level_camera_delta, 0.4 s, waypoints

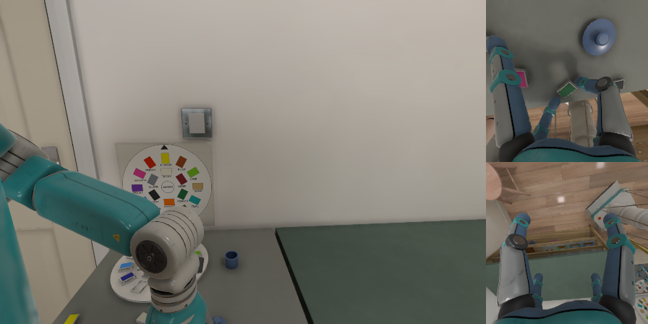R 513 -5 -247, 0 100 0, -66 0 75, 126, tips 0 -73 123, 72 0 123, 0 72 123, -72 0 123. L -93 382 252, 0 100 0, 80 0 60, 36, tips 0 25 123, 95 0 110, 0 -24 123, -93 0 111. Base. Head 49 15. Camera 399, 0 25 97, 100 0 0

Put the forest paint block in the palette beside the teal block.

R500500500 L500506500500500500499t500498501i502500498m500502501r497500497 B500500500
